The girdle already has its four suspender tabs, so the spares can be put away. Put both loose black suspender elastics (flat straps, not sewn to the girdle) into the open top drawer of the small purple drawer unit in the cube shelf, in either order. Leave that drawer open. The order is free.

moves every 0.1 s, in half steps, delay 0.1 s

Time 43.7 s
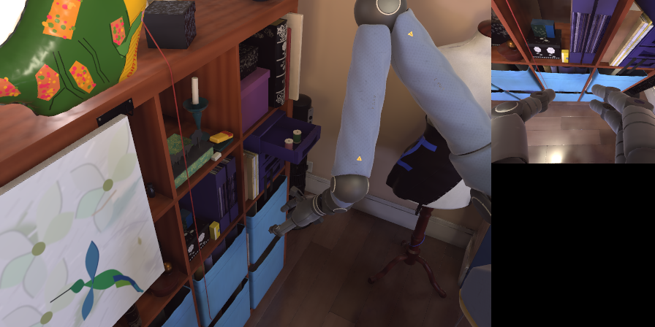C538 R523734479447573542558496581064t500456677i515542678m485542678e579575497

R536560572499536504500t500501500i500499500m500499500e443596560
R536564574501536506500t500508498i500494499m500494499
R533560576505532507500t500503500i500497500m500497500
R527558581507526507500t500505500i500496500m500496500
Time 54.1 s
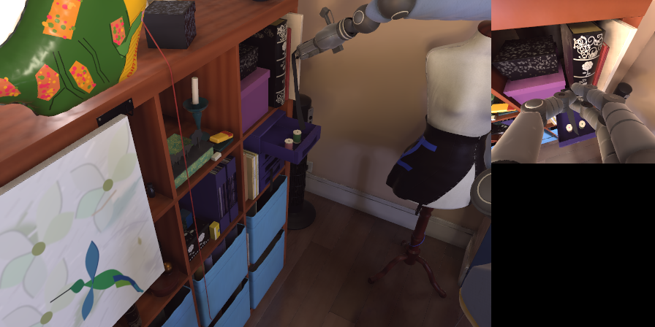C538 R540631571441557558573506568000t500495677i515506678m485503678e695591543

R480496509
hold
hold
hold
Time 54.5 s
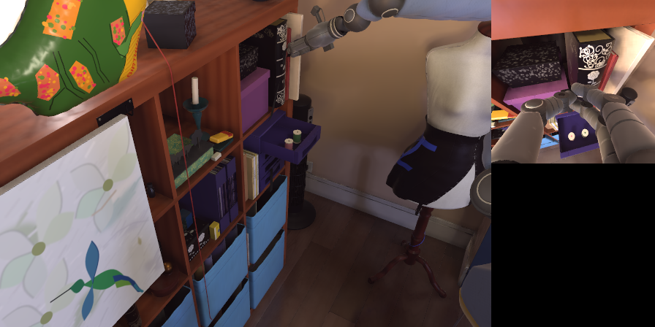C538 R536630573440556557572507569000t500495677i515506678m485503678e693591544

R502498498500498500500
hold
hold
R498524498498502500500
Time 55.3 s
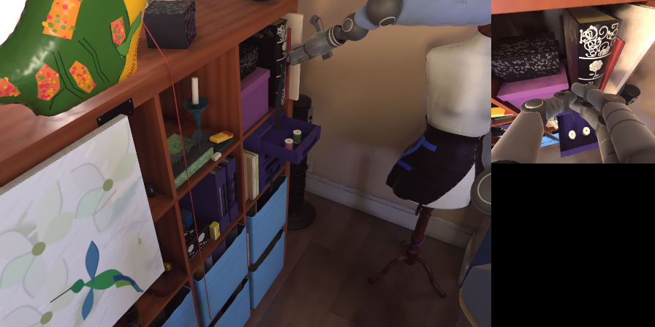C538 R535640573440557556572508569000t500495677i515506678m485503678e692595548

R496584499494502499500
R496584499494504499500
R496584499494504499500
R496588499492504499500
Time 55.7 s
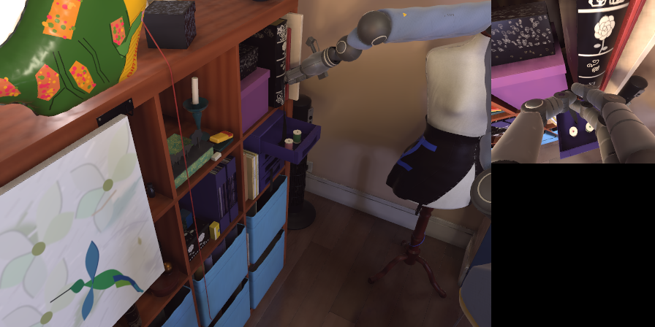C538 R534660574442561554574511566000t500495677i515506678m485503678e688603554

R496590499492504499500
R498586500492506499500
R498586500492506497500
R498586498494504497500
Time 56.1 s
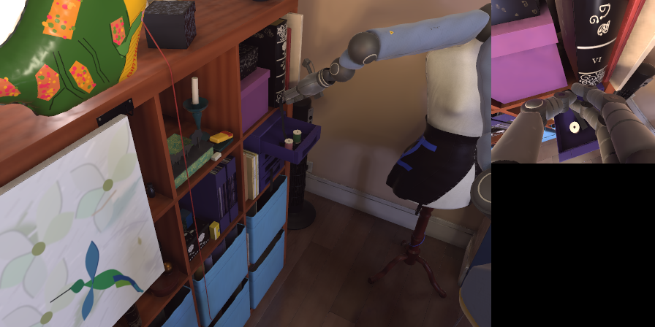C538 R533680575444564553576514563000t500495677i515506678m485503678e684609558

R498586498494504499500
R500580500492504499500
R500576500492506499500e477536521
R500564498494504499500e479534519
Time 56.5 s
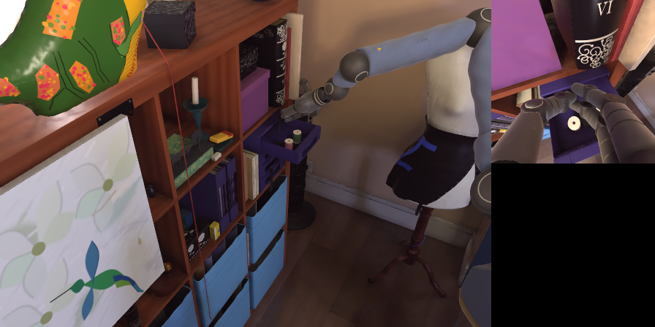C538 R533696575446567551578516560000t500495677i515506678m485503678e680613561

R499552496496504499500t500523487i500481491m500484492
R502526498t500513492i500490494m500493495
R503508496498500500500t500494498i500506498m500509499
R502496498t500487499i500517500m500521501
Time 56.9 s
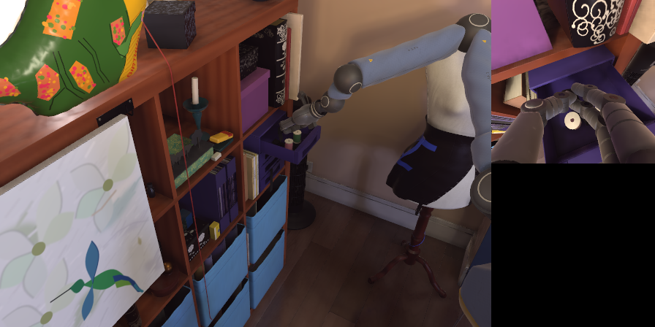C538 R532708575448569551580517558000t500495677i515506678m485503678e676617564

Rt500483501i500519501
Rt500482502m500516501
Rt500490501i500506500m500506500
Ri500501500
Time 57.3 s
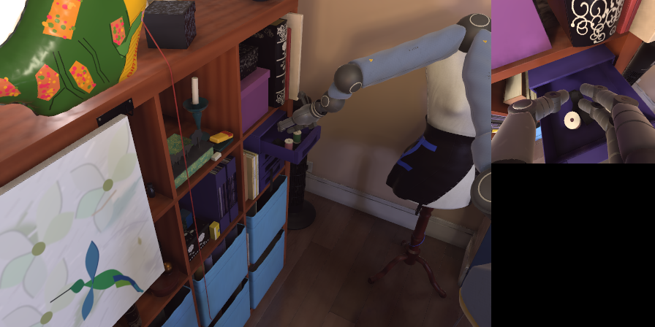C538 R533708575448569550580518558022t500478676i515523678m485523678e677617564

hold
hold
R516478484502496498500t500497500i500504500m500503500
R533458470505492495500t500496500m500504500
R548448459507494493500t500494500i500507500m500506500
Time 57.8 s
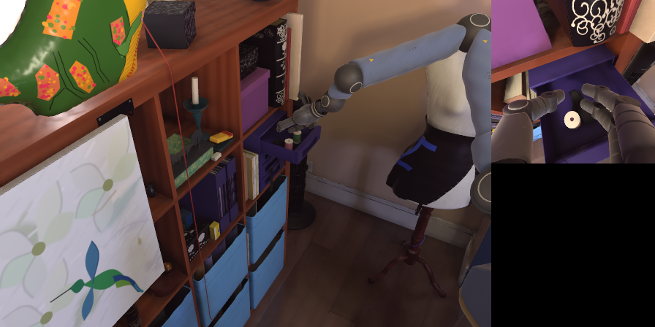C538 R533707574448569550579517559030t500473677i515525678m485525678e678617563

R558452452507498493500t500496500i500504500m500504500
R564466447507504491500t500496500i500504500m500504500
R567478443505510491500
R570492437506516489500
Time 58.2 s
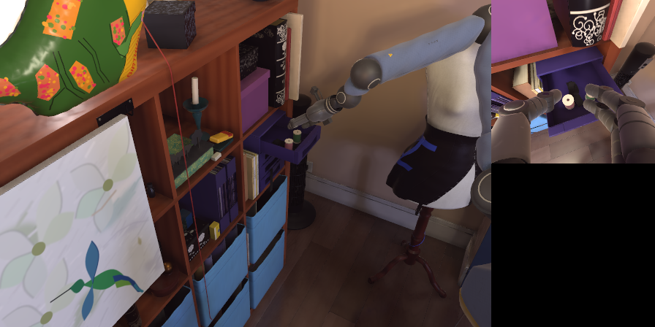C538 R547697563452569554579509560042t500467677i515532678m485531678e684604556

R572510436504520488500
R561544444504518488500
R543576456501516490500
R522600471
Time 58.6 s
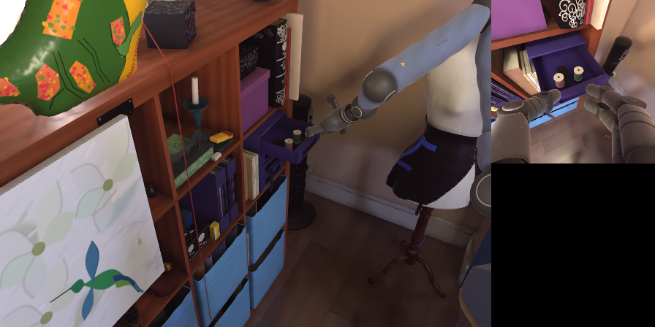C538 R560700553462570560586502552044t500466677i515532678m485532678e676595551

R506612485499504496500
R499612492
R497612490498502498500
R496610489498500500500
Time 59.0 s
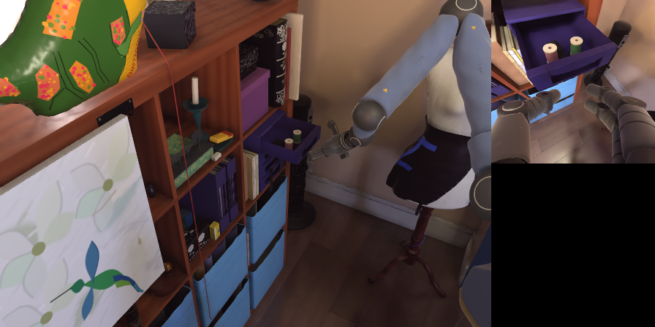C538 R562723549467571562588500548044t500466677i515532678m485532678e657602557

R493612493
R484608500504496503500
R473606506510494503500
R457598516517490507500
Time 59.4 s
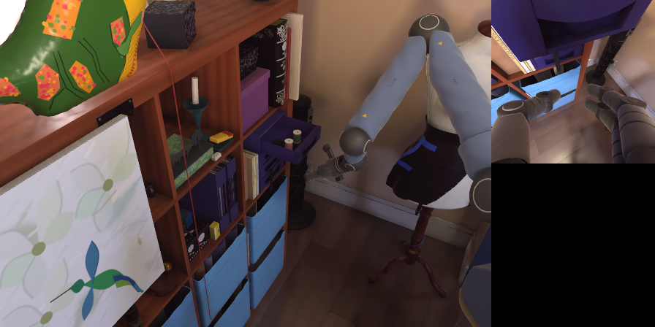C538 R560747549466571561587500549044t500466677i515532678m485532678e640619564

R446592524523486509500
R441580530527484510500
R441572530527486512500
R448558523523488511500
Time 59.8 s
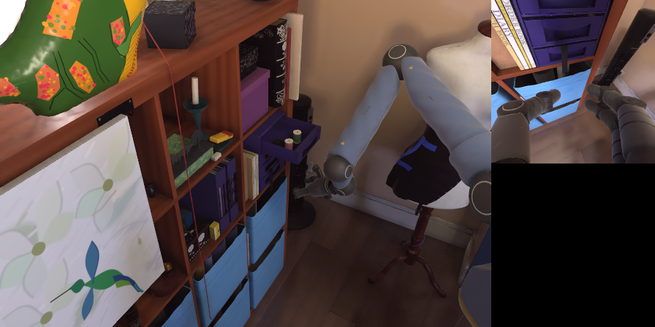C538 R549767554457561567583497556044t500466677i515532678m485532678e627646570

R461542517519490509500
R479518507511494506500
hold
hold
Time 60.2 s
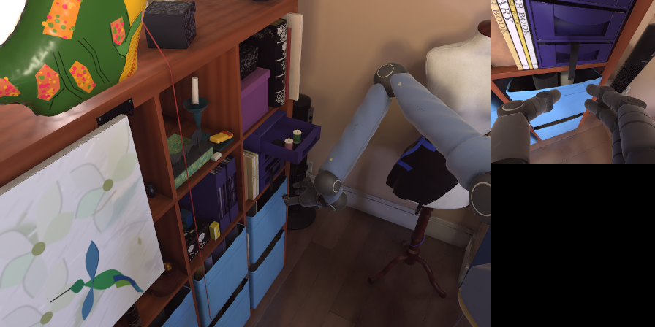C538 R540778560450549571579494561044t500466677i515532678m485532678e623659572

R501492490
hold
hold
hold
hold
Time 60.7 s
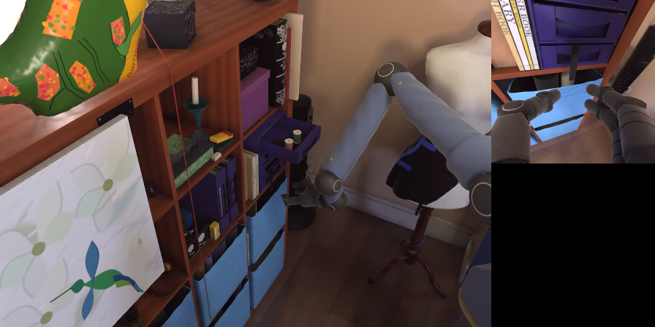C538 R540777559449549571579494561044t500466677i515532678m485532678e624658572

R488508510504504501500
R471522530508508501500
R461532543510512501500
R461532545510512501500
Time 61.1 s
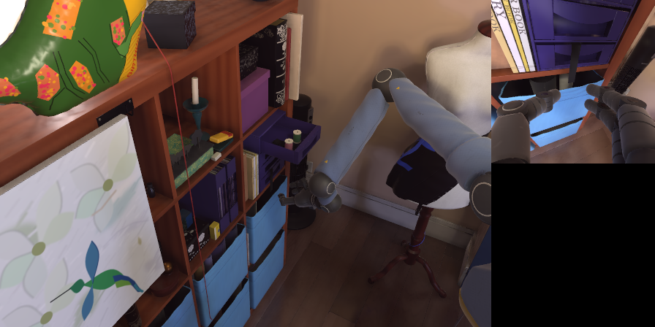C538 R534781565452546575582492557044t500466677i515532678m485532678e622669572

R463532547508512499500
R465528547508510499500
R469526544506508501500
R476520539
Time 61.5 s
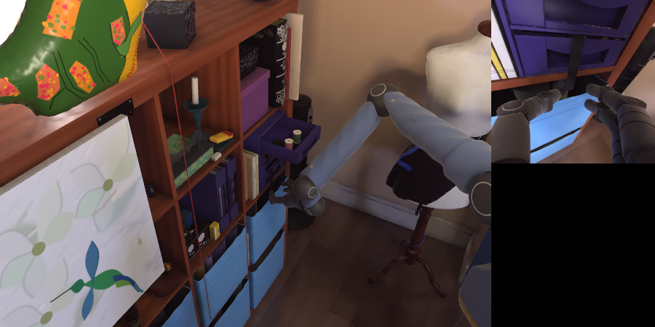C538 R527788575458542580586489551044t500466677i515532678m485532678e621679572

R481514534
R486508524t500504500i500496500m500496500
R496500514t500505500i500495500m500495500
R504496503500500500500t500505500i500495500m500495500
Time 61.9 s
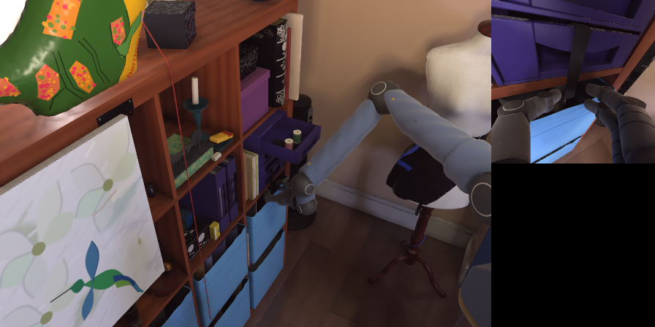C538 R523792582459541581586489549040t500468677i515531678m485531678e621677572

R506494499t500505500i500495500m500495500
R507496497t500505500i500495500m500495500
R508494499t500505500i500495500m500495500
R508494499t500505500i500495500m500495500
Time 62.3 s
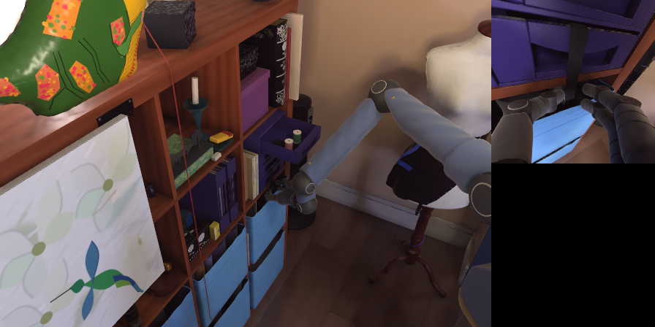C538 R524792583459541581586489549028t500474677i515525678m485524678e621675572

R508494499t500505500i500495500m500495500
R506494499t500505500i500495500m500495500
R506494499t500505500i500495500m500495500
R506494499t500505500i500495500m500495500
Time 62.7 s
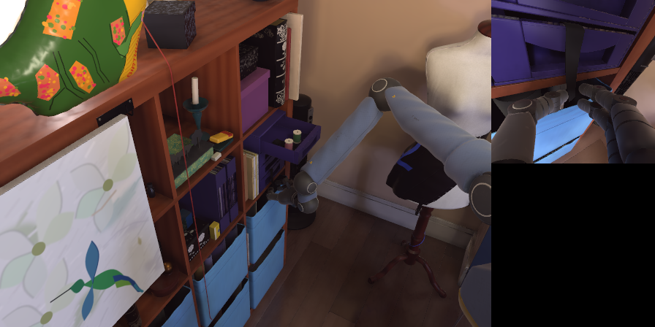C538 R525792584459541581586489549015t500481677i515518678m485518678e622673572

R508494499t500505500i500495500m500495500
R508494499t500505500i500495500m500495500
R508496499t500505500i500495500m500495500
R508496499t500505500i500495500m500495500
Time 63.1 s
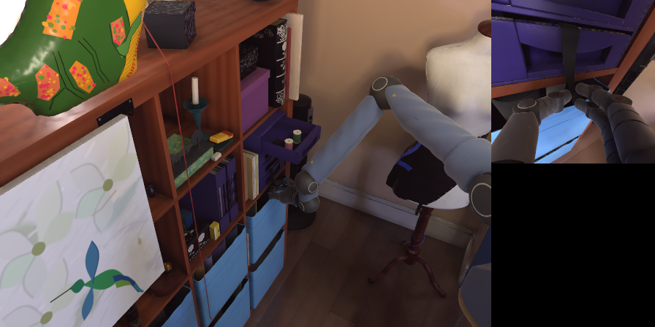C538 R526792584459541581586489549003t500487677i515512678m485512678e622672572

Rt500505500i500495500m500495500
R506494499t500505500i500495500m500494500
Rt500505500i500495500m500494500
R504494499t500502500i500497500m500498500
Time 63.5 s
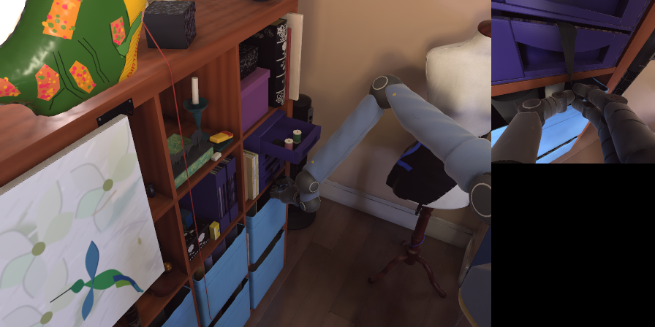C538 R527791585459541581586489549000t500492677i515508679m485507679e622670572

Rt500510495i500491496m500492496
Rt500519491i500484493m500485493
Rt500524486i500480490m500481490
Rt500523487
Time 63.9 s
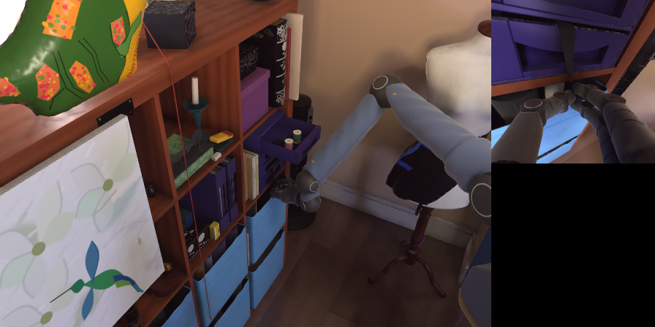C538 R527791585459541581586489549000t500496676i515506678m485503677e622670572

hold
Rt500521488m500484492
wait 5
R515486480
R527476466498500500500
R535466457496500499500
R539460457492500499500
